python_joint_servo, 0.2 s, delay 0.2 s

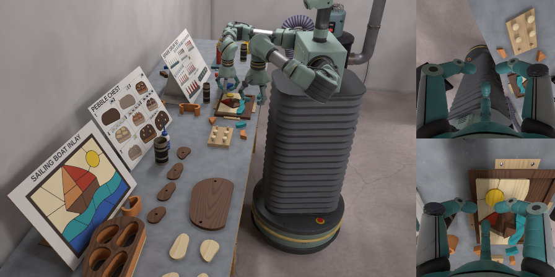R joints 92 24 -88 109 -126 114 90, 447 -70 56, 1 -3 -100, -74 68 -2, 34, tips 0 -25 132, 22 12 133, -22 12 132. L joints 134 68 -107 117 -113 133 -7, 360 362 224, 0 0 -100, 99 -14 0, 37, tips 0 27 133, 23 -14 133, -23 -13 132. Torso joints 326. Base. Camera 582 1763 981, -2 -83 -55, -100 2 0
right.servo_j([1.605, 0.425, -1.540, 1.904, -2.199, 1.991, 1.567])
right.gripper.move(0.034)
right.move_thumb(0.000, -0.025, 0.132)
right.move_index(0.022, 0.012, 0.133)
right.move_middle(-0.022, 0.012, 0.132)
left.servo_j([2.347, 1.186, -1.862, 2.033, -1.968, 2.313, -0.124])
left.gripper.move(0.037)
left.move_thumb(0.000, 0.027, 0.133)
left.move_index(0.023, -0.014, 0.133)
left.move_middle(-0.023, -0.013, 0.132)
torso.move(0.326)
base.move(0.000, 0.000, 0.000)

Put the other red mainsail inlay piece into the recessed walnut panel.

right.servo_j([1.699, 0.708, -1.663, 1.989, -2.095, 1.863, 0.793])
right.move_middle(-0.022, 0.013, 0.132)
left.servo_j([2.348, 1.187, -1.863, 2.032, -1.970, 2.314, -0.127])
left.gripper.move(0.038)
